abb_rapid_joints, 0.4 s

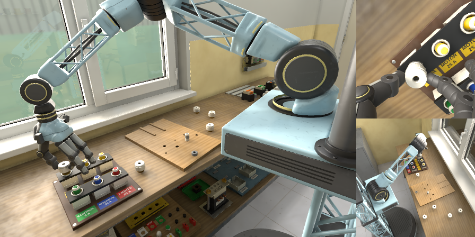R joints -8 62 44 84 -48 55 -148, 691 436 98, -1 0 -100, -83 -55 1, 34, tips 0 -29 176, 30 94 176, 0 28 178, -30 98 175. Torso joints 553. Camera -50 644 544, 60 -69 -41, -77 -64 -5
MoveAbsJ [-7.8,61.8,44.0,84.2,-47.9,54.6,-147.9], vmax, fine, tool0;
g_MoveTo 34.0;
Set_thumb [0.0,-29.5,175.6];
Set_index [30.3,94.2,176.3];
Set_middle [0.0,27.9,177.9];
Set_ring [-30.3,97.9,175.4];
Set_torso [552.7];

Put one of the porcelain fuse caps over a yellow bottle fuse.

MoveAbsJ [-8.0,62.0,43.7,84.1,-48.0,54.3,-147.2], vmax, fine, tool0;
g_MoveTo 19.3;
Set_thumb [0.0,-18.0,171.9];
Set_index [30.3,94.1,176.3];
Set_middle [0.0,9.5,172.0];
Set_ring [-30.3,97.7,175.5];
